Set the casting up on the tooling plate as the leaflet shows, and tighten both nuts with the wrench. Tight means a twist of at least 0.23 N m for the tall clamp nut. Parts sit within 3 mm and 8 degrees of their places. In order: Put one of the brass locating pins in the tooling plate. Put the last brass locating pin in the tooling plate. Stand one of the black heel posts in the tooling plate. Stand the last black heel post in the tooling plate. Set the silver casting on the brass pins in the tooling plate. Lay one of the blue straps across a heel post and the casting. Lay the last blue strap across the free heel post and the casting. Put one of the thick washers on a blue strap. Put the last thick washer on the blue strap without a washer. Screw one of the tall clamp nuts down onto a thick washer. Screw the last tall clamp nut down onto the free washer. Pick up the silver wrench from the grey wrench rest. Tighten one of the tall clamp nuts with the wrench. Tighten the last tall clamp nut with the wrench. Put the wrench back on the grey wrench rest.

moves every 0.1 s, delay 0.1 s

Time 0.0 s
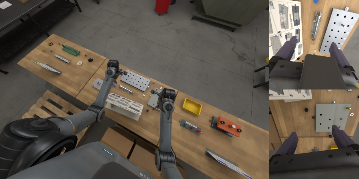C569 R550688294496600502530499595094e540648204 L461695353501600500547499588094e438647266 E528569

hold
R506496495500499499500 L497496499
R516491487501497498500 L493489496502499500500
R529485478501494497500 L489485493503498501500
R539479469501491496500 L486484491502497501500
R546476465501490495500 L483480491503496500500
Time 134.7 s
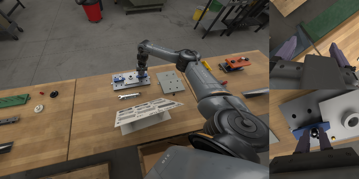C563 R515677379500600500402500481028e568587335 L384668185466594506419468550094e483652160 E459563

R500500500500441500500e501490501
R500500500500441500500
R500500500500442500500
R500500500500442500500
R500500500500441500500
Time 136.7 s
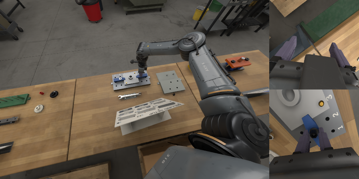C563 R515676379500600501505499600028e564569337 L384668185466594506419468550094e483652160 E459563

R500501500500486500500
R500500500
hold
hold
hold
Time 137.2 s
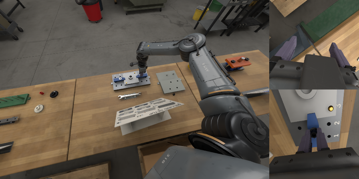C563 R515676379500600500477500597017e564570337 L384667185466594506419468550094e483652160 E459563

R500500501500514500500
R500500501500538500500
R500500501500553500500
R500500501500558500500
R500500501500559500500
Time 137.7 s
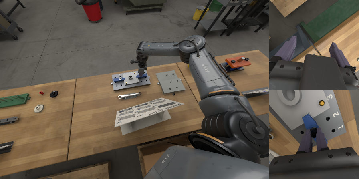C563 R515676379500600500524500597017e565572337 L384667185466594506419468550094e483652160 E459563

R500500501500560500500
R500500501500560500500
R500500501500559500500
R500500502500559500500
R500500502500559500500e501506498
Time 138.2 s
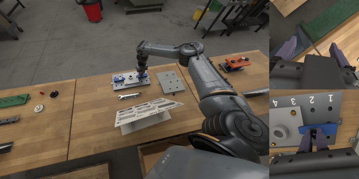C563 R515676379500600500598500520017e567579337 L384667185466594506419468550094e483652160 E459563

R501500502501559500500
R501500502501559500500
R501500502500559500500
R501500501500559500500
R501500501501559500500
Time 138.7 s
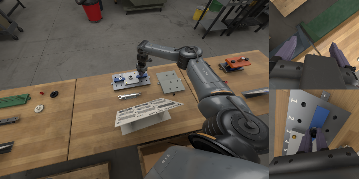C563 R515677379500600500550500414017e568584336 L384668185466594506419468550094e483652160 E459563

R501500501501559500500
R501500501500558500500e502505498
R501500501500558500500
R501500501500559500500e500500500
R501500500500559500500
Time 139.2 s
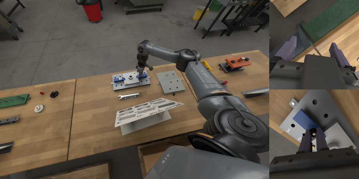C563 R515677379500600500454500411017e568587335 L384668185466594506419468550094e483652160 E459563

R501500500500558500500e501499500
R501500500500558500500
R501500500501554500500
R501500500501546500500
R501500500500531500500
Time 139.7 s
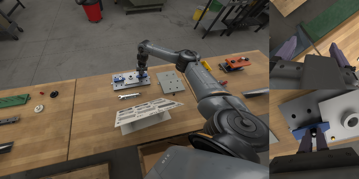C563 R515677379500600500400500509017e568589335 L384668185466594506419468550094e483652160 E459563

R501500500500514500500
hold
hold
R501500500500499500511
hold
R501500500500500500500
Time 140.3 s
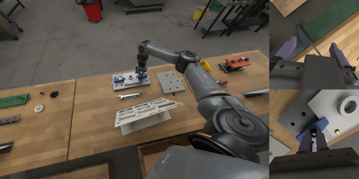C563 R515677379500600500404500529017e569590334 L384668185466594506419468550094e483652160 E459563

hold
hold
hold
R499500500500496500500
R499500500500476500500e499493502
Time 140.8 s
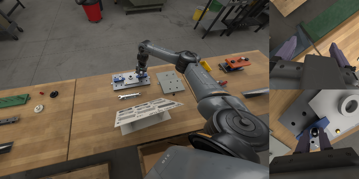C563 R515677379500600500404500528028e569590334 L384668185466594506419468550094e483652160 E459563

R499500500500454500500
R500499500500445500500
R500500500500444500500
R500500500500444500500
R500500500500443500500
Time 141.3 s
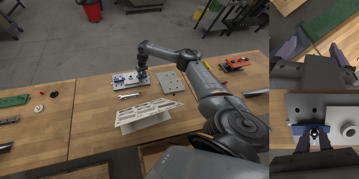C563 R515677379500600500412500452028e569586335 L384668185466594506419468550094e483652160 E459563

R500500500500443500500e499491502
R500500500500444499500
R500499501500444499500
R500500500500443500500
R500500500500444500500
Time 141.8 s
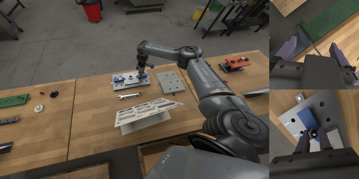C563 R515677379500600500502500400028e568582336 L384668185466594506419468550094e483652160 E459563

R500500500500444500500e497489502
R499500500500443500500
R500500500500443500500
R500500500500444500500
R500500500500444500500
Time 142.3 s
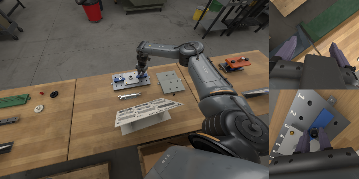C563 R515677379500600500594500465028e566576337 L384668185466594506419468550094e483652160 E459563

R500500500500444500500
R500500500500445500500e495489502
R500500500500452500500
R500499500500462500485
R500500500500478500500
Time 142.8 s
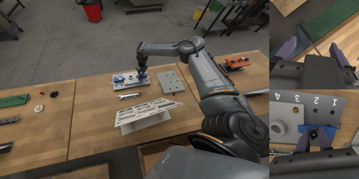C563 R515677379500600500585500553028e565572337 L384668185466594506419468550094e483652160 E459563

R500500500
hold
hold
hold
R501500501501504500500
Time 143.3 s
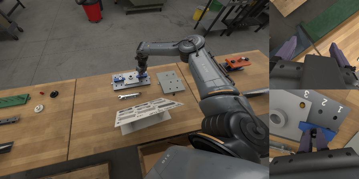C563 R515677379500600500573500568017e564571337 L384668185466594506419468550094e483652160 E459563

R501500501501524500500
R501500501500545500500
R501500501500555500500
R501500501500557500500
R501500501500556500500e503508499
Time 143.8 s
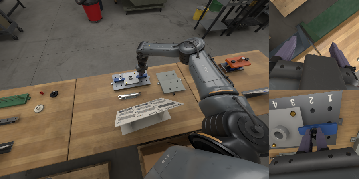C563 R515677379500600500598500517017e566575337 L384668185466594506419468550094e483652160 E459563

R501500501500556500500
R501500501500557500500
R501500501500557500500
R501500501500556500500e501506499
R501500501500556500500
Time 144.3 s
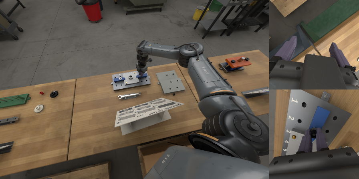C563 R515677379500600500561500421017e567580336 L384667185466594506419468550094e483652160 E459563

R501500501500556500500
R501500501500557500500
R501500501500557500500
R501500501501556500500
R501500501501556500500e502505499
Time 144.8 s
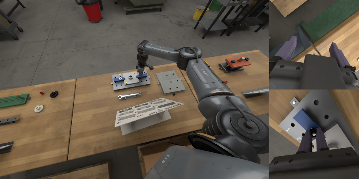C563 R515677379500600500449500414017e568585335 L384667185466594506419468550094e483652160 E459563

R501500501500557500500
R501500501500557500500
R501500501501555500500
R501500501501548500500
R501500501500538500500
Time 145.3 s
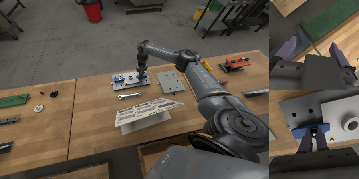C563 R515677379500600500400500493017e568588335 L384667185466594506419468550094e483652160 E459563

R501500501500521500500
R501500501501507500500
hold
hold
R501500501500499500511
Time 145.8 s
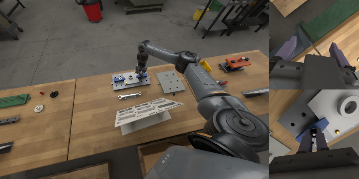C563 R515677379500600500404500529017e568590334 L384667185466594506419468550094e483652160 E459563

hold
hold
hold
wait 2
R499500499500496500500
R499500500500476500500e500494501
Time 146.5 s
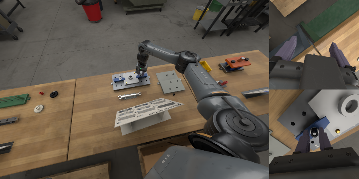C563 R515677379500600500404500529028e568590334 L384667185466594506419468550094e483652160 E459563

R500500500500454500500
R500499500500445500500
R500500500500444500500
R500500500500444500500
R500500500500444500500e499491502
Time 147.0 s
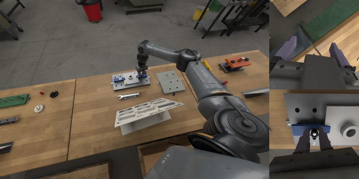C563 R515677379500600500418500443028e569586335 L384668185466594506419468550094e483652160 E459563

R500500500500443500500
R500500500500443500500
R500500500500444499500
R500500500500444500500
R499500500500443500500e497489502
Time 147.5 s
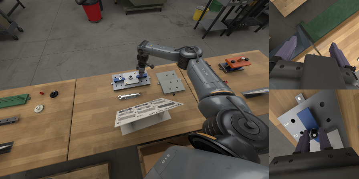C563 R515677379500600500512500401028e568582336 L384668185466594506419468550094e483652160 E459563

R500500500500443500500
R499499500500443500500
R500500500500444500500
R500500500500444500500
R500500500500444500500
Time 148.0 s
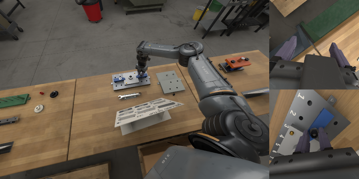C563 R515677379500600500589500455028e567578337 L384668185466594506419468550094e483652160 E459563

R500500500500444500500e496489501
R500500500500445500500
R500499500500451500500
R500500500500462500485
R500500500500479500500
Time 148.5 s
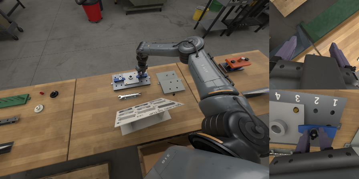C563 R515677379500600500584500554028e565573337 L384668185466594506419468550094e483652160 E459563

R500500500500493500500
hold
hold
hold
R501500501501504500500
R501500501501524500500
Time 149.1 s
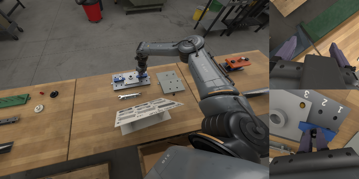C563 R515677379500600500573500568017e564572337 L384668185466594506419468550094e483652160 E459563

R501500501500546500500
R501500501500555500500e502507500
R501500501500557500500
R501500501500557500500
R501500501500556500500
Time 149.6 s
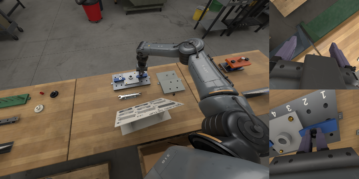C563 R515677379500600500599500485017e566576337 L384668185466594506419468550094e483652160 E459563

R501500501500556500500
R500500501500557500500
R500500501500557500500
R500500501500556500500e501506499
R500500501501556500500
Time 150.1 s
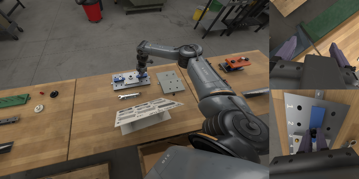C563 R515677379500600500533500406017e567581336 L384668185466594506419468550094e483652160 E459563

R501500501501556500500
R501500501500557500500
R500500501500557500500
R500500501500556500500e501505498
R500500501501556500500
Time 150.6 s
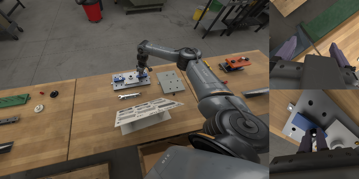C563 R515677379500600500440500420017e568585336 L384667185466594506419468550094e483652160 E459563

R501500501501557500500
R501500501500556500500
R501500501500548500500
R501500501501538500500
R501500501501521500500
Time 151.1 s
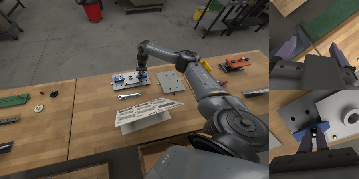C563 R515677379500600500401500510017e568589335 L384667185466594506419468550094e483652160 E459563

R501500501500507500500
hold
hold
R501500501501500500516
hold
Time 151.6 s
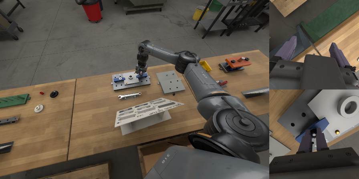C563 R515677379500600500404500529017e569590334 L384667185466594506419468550094e483652160 E459563

R501500501500499500500
hold
hold
hold
R500499499500499500500
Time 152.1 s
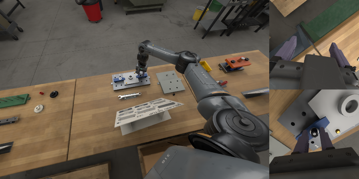C563 R515677379500600500404500529033e569590334 L384668185466594506419468550094e483652160 E459563

R503489497500494500500
R508479495500488500508e516483503
R516480492500478500500e524475503
R523488488500470500500e531476500
R526495484500466500500e532482498
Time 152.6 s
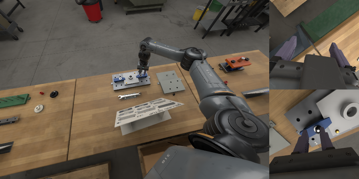C563 R520670376500600501400500503041e579581335 L384668185466594506419468550094e483652160 E459563

R526499484499465500500e530491495
R525500485499465500500
R525500485500465500500
R526500485500466499500
R526500485500466499500
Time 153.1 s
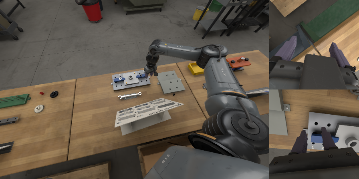C563 R533669369500600501416500446041e592578332 L384668185466594506419468550094e483652160 E459563

R525500485500465500500
R525500485499465500500
R525500485499465500500
R525500485500465500500
R526500485500465500500
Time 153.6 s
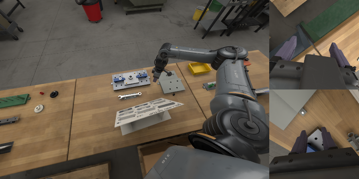C563 R547669360500600500468500405041e607576326 L384668185466594506419468550094e483652160 E459563

R526500485500465500500
R525500486500465500500
R525500486500465500500
R525501485500465500500
R526503485500465500500
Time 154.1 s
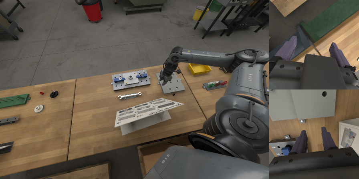C563 R562669352500600500534500406041e620573318 L384668185466594506419468550094e483652160 E459563

R526505485500465499500
R525507485500465500500
R526509485499465500500
R526511485500465500500e515496483
R525513485500465500500e515497483
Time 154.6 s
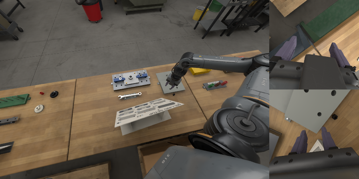C563 R577673343500600500589500454041e632568306 L384668185466594506419468550094e483653160 E459563

R525514485500466500500e513496485
R523514487500468500500
R520513489500472500500
R515510491500479500500
R510506494500486500500
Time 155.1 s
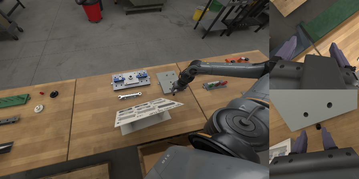C563 R590680335500600500599500511041e636566299 L384668185466594506419468550094e483652160 E459563

R505503497500493500500
hold
hold
hold
R499510501500502500500
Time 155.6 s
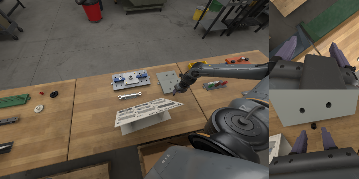C563 R592682334500600500598500520041e637565299 L384668185466594506419468550094e483652160 E459563

R499521501500504500500
R499523500
R500520500
R501516500
R501512500
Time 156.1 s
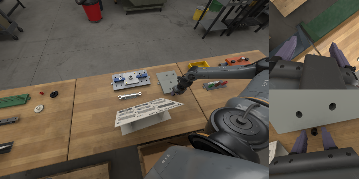C563 R592692334500600500599500517041e633568304 L384668185466594506419468550094e483652160 E459563

hold
hold
R500500500
R500500500500501500470
hold
hold
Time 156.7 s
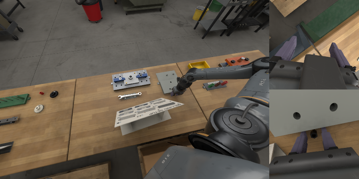C563 R592694334500600500599500516041e632569305 L384668185466594506419468550094e483652160 E459563

hold
hold
hold
hold
hold
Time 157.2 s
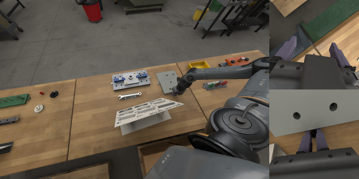C563 R592694334500600500599500516017e632569305 L384668185466594506419468550094e483652160 E459563

R500500500500500500494
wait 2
R499486500
R498470501500499500500
R494456503500496500500e514490481
R486449505500491500500e510494485
R472453511500483500500e499500501
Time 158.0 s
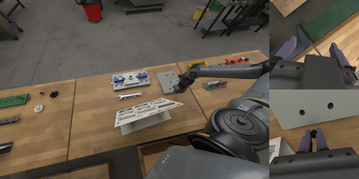C563 R590682335500600500598500519017e636566300 L384668185466594506419468550094e483652160 E459563

R460463516499476500500
R451477519499471500500
R445489521500468500500
R443496522500467500500
R443499522500466500500
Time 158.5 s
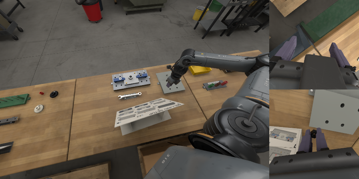C563 R568665344500600500579500561017e628569310 L384668185466594506419468550094e483652160 E459563

R443500522500466500500
R444501522501467500500e451510531
R444501522501466500500e448503528
R444501522500466500500e444495525
R444502522500466500500e441492521
